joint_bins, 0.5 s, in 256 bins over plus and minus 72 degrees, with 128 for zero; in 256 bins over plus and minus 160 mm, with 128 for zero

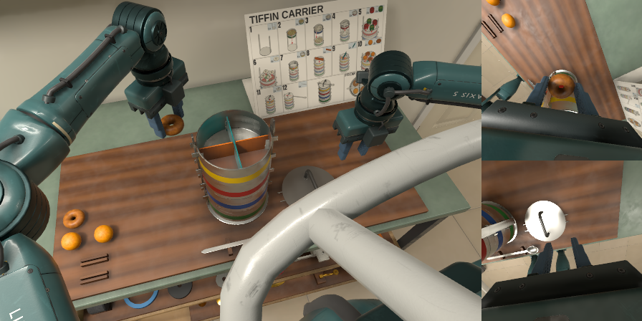R joints 105 59 -104 114 -84 86 60, 415 -254 194, 1 0 -100, -11 -99 0, 36. L joints 106 15 -102 60 107 -92 -96, 572 97 268, 0 0 -100, 64 -77 0, 50. Torso joints 454. Base. Camera 129 99 748, 52 -18 -83, -35 -94 -2

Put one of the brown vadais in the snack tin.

128 128 128 128 128 128 128 84 133 116 129 133 134 128 142 112 128 128 128 128
